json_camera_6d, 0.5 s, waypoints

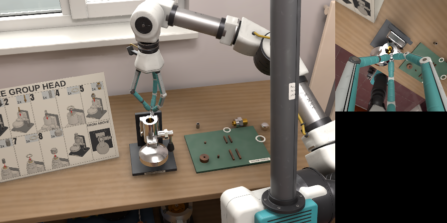R -50 -15 1170, 2 79 61, 96 -18 21, 8, tips 0 -9 199, 10 5 200, -9 5 199. Base. Camera 928, -2 -79 -61
{"arm": {"position": [-0.050, -0.015, 1.170], "rotation": [-0.271, -0.583, 0.766, 0.962, -0.178, 0.206], "gripper": 0.008, "thumb": [0.000, -0.009, 0.199], "index": [0.010, 0.005, 0.200], "middle": [-0.009, 0.005, 0.199]}, "base": [0.000, 0.000, 0.000]}

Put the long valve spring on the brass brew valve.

{"arm": {"position": [-0.060, -0.014, 1.171], "rotation": [-0.268, -0.584, 0.766, 0.963, -0.176, 0.202], "gripper": 0.000, "thumb": [0.000, -0.002, 0.196], "index": [-0.002, -0.002, 0.195], "middle": [0.002, 0.001, 0.195]}, "base": [0.000, 0.000, 0.000]}
